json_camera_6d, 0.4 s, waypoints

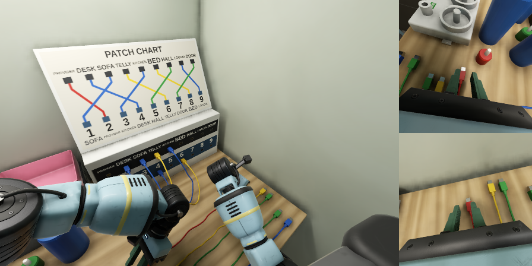R 174 199 702, 50 37 78, 64 45 -62, 25. L -178 361 452, -51 86 4, -65 -42 64, 25. Base. Head -22 34. Camera 602, 0 -83 -56
{"right": {"position": [0.174, 0.199, 0.702], "rotation": [0.580, -0.814, 0.010, 0.640, 0.449, -0.624], "gripper": 0.025}, "left": {"position": [-0.178, 0.361, 0.452], "rotation": [-0.564, -0.301, -0.769, -0.646, -0.419, 0.638], "gripper": 0.025}, "base": [0.000, 0.000, 0.000], "head": [-0.380, 0.592]}

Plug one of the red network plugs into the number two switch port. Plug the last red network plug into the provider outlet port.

{"right": {"position": [0.180, 0.219, 0.713], "rotation": [0.574, -0.818, 0.014, 0.640, 0.439, -0.631], "gripper": 0.025}, "left": {"position": [-0.175, 0.385, 0.463], "rotation": [-0.570, -0.299, -0.765, -0.645, -0.414, 0.642], "gripper": 0.025}, "base": [0.000, 0.000, 0.000], "head": [-0.380, 0.592]}
